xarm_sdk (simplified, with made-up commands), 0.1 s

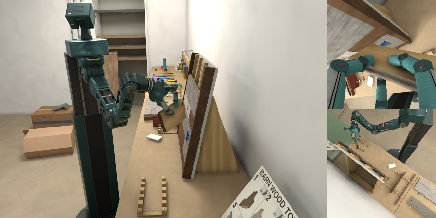R 547 217 1226, -3 59 -80, -4 -80 -59, 27, tips 0 -24 153, 21 12 152, -15 9 158. Base. Camera 1419 -310 1589, -82 46 -34, 49 87 -2
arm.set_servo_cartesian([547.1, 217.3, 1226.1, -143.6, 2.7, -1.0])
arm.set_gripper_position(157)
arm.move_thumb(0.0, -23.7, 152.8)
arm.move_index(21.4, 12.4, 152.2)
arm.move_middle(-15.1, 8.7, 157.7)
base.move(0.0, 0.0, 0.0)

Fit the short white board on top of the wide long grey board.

arm.set_servo_cartesian([532.1, 240.0, 1263.1, -142.7, 0.9, 8.6])
arm.set_gripper_position(73)
arm.move_thumb(0.0, -18.7, 151.0)
arm.move_index(15.6, 9.6, 150.1)
arm.move_middle(2.9, -1.3, 148.5)
